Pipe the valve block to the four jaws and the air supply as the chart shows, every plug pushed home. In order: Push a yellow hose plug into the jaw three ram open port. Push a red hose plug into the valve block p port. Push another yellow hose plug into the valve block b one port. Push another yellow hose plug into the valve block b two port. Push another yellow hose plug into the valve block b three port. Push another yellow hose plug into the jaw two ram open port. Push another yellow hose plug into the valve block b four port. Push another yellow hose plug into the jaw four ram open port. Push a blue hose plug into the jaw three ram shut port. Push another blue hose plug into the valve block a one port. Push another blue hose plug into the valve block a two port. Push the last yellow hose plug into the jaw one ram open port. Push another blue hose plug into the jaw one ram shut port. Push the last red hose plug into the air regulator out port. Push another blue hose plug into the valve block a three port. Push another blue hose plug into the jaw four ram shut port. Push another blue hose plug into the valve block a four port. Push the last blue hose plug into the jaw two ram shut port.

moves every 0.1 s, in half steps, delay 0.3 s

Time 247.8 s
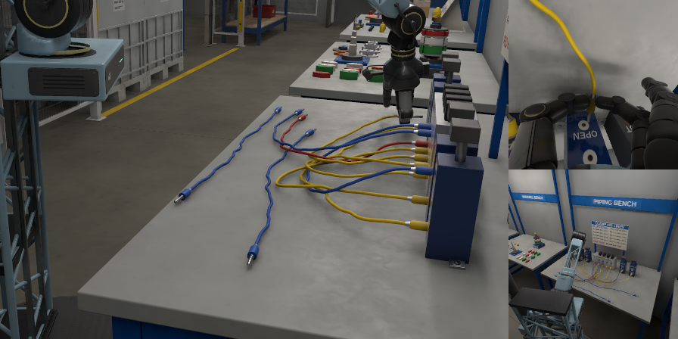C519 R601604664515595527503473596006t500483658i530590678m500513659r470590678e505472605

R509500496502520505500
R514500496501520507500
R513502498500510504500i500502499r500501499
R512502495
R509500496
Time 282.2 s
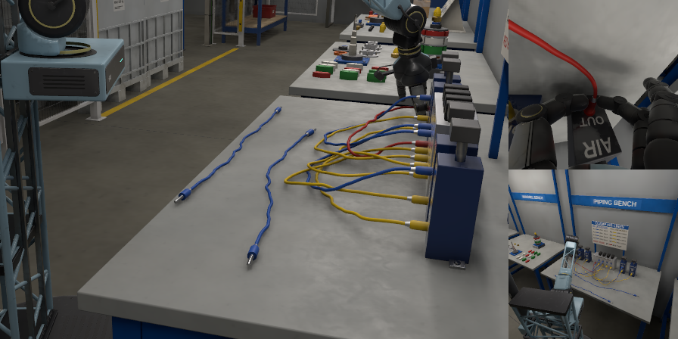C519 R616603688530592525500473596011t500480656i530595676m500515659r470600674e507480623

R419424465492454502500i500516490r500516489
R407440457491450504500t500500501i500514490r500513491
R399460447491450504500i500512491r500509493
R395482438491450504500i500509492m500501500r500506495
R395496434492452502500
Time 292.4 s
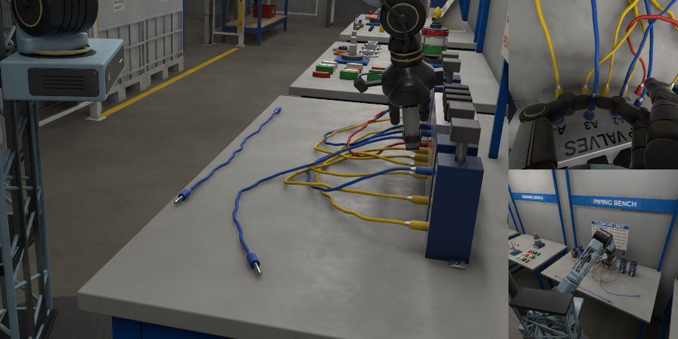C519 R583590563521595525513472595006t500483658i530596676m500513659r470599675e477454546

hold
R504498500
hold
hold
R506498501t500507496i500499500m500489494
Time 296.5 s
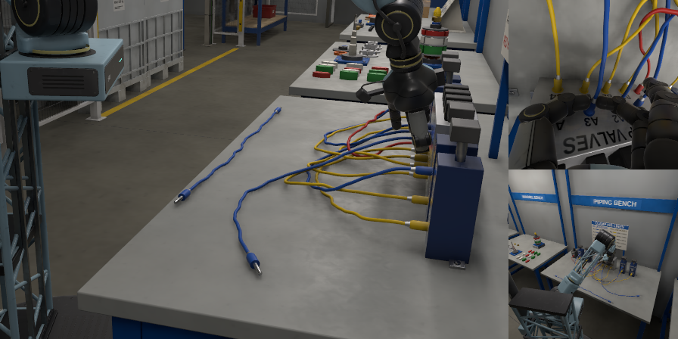C519 R586591562529592526500473596006t500483657i530595677m500513658r470595676e475456542

R501500498500500500500t500498500i500524486m500502500r500518490
R499498497t500495501i500521487m500507501r500521486
R490486494t500494501i500515488m500507501r500518487
R475472488t500495501m500506501
R453460473499504502500t500498501i500505496m500502501r500506495
R434460458497510501500
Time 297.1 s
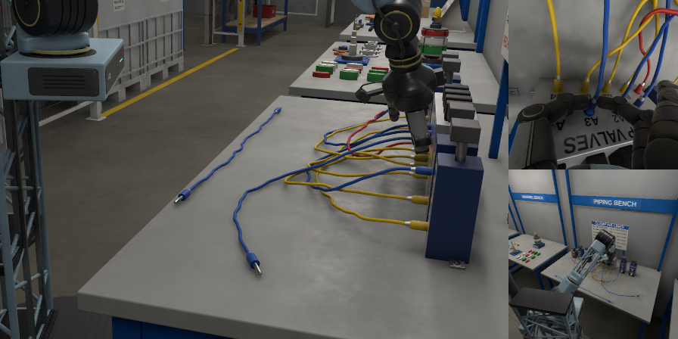C519 R586591562530592526500473596014t500480657i530618663m500518659r470615664e474455541

R420468439496518502500i500505496m500499500
R410480424495524504500i500504496
R411490413494526506500i500503497
R414496408494526506500
R420500402494526506500
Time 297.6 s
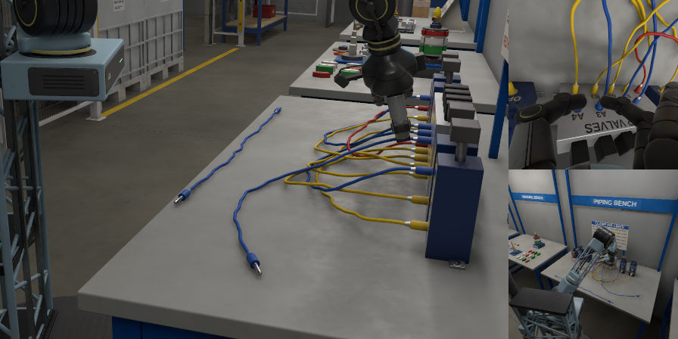C519 R570582550531593520509476597020t500477658i530622659m500521660r470624657e459442541

R421504400494528506500
R424506399494528506500
R424506399494526506500
R424506399496526507500
R424506399496526507500
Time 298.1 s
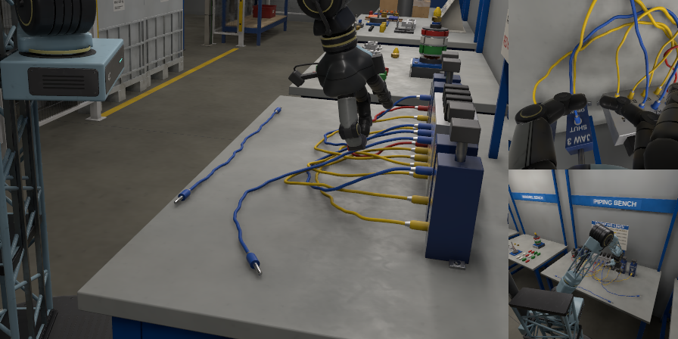C519 R548582524531595508535481592020t500477658i530625657m500520660r470624657e446435541

R425506398495528509500
R424506399495528509500
R425512400496528507500e496502495
R425522400496526507500e502510488
R432542409495526509500e514522476
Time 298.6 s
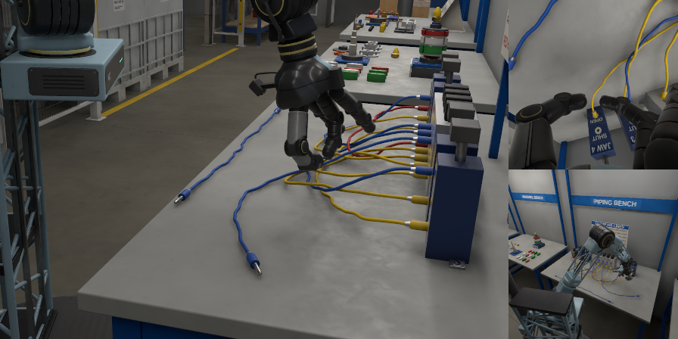C519 R527584497526597498557487581020t500477658i530625657m500520660r470624657e440433538

R439558417495526509500e521532466
R452568434496522507500e529538466
R464568450497518505500e531538469
R477556468498512503500e525532475
R486540480e517524482
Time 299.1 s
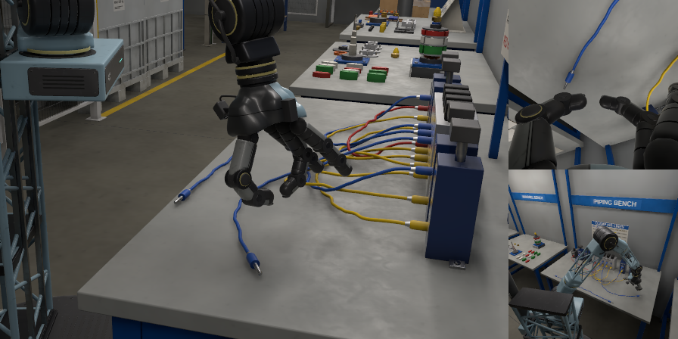C519 R509594472518598490576493565020t500477658i530625657m500520660r470624657e443440530

R493520492
hold
hold
hold
R493512508500504500500
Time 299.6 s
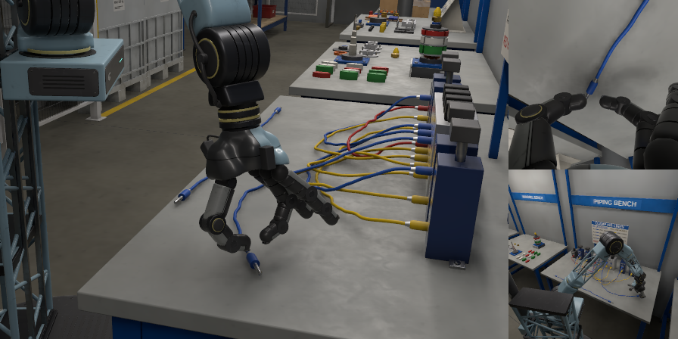C519 R504605466516598488580494560020t500477658i530625657m500520660r470624657e446445526

R489522515499508502500
R493528512
R499526506
R497522501
R500516500
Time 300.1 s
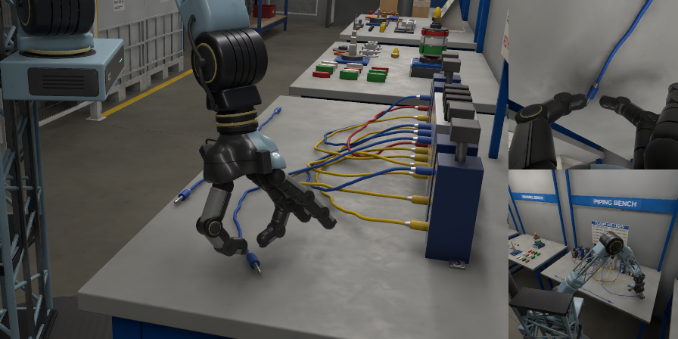C519 R503608468515598487582495557020t500477658i530625657m500520660r470624657e449446526

R501510503
R500506500
hold
hold
hold
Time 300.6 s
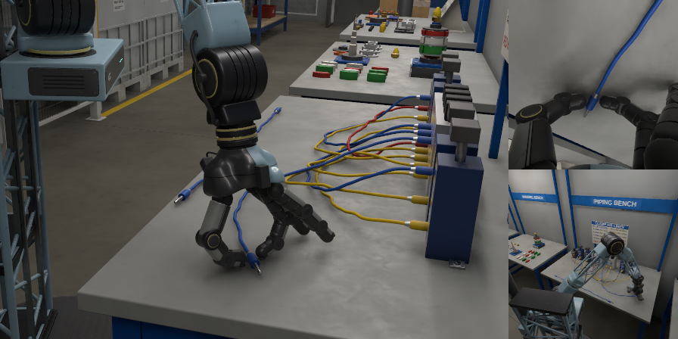C519 R503612468514598487582496557019t500478658i530625657m500520660r470624657e450449525

Rt500503500m500496500
Rt500504500m500495500
Rm500495500
Rt500503500m500495500
Rt500500499i500499501m500497498
Rt500503498i500494505m500492495r500496504
Rt500507496i500493506m500487492r500493506
